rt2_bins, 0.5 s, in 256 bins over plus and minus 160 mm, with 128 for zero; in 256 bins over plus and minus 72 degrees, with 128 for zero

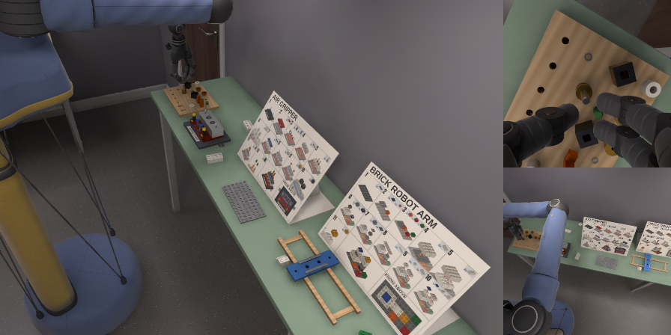R 756 82 103, 8 4 -100, 99 14 8, 15, tips 0 -20 176, 15 18 178, -15 18 178. Base. Camera -207 -1364 1004, 54 54 -65, 73 -69 4

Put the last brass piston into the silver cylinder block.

0 128 128 112 128 128 128 230 128 128 128 128 128 128 128 128 128 128 128 128
